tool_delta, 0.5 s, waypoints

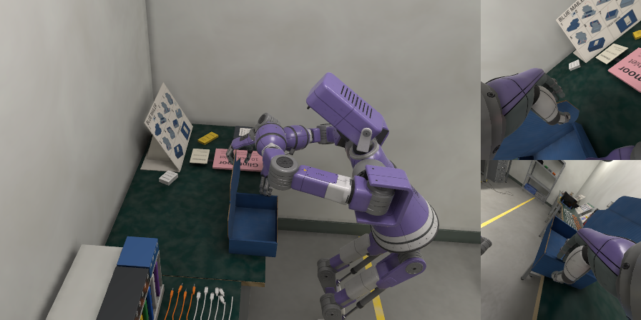R 173 1199 1468, -7 97 -24, -21 -25 -94, 32, tips 15 23 125, 21 70 125, 4 70 125, -13 71 121. L 42 1063 1501, -1 100 -1, 99 1 -13, 36, tips 15 -21 124, 22 -72 126, 4 -72 125, -12 -72 122. Base. Camera 2065, 2 58 82, 100 -4 0

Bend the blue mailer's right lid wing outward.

R501498506502501500502t500500500i500501501m499504502r500499500 L472523464500500532501t500500500i500500500m500500500r500500500 B500500500
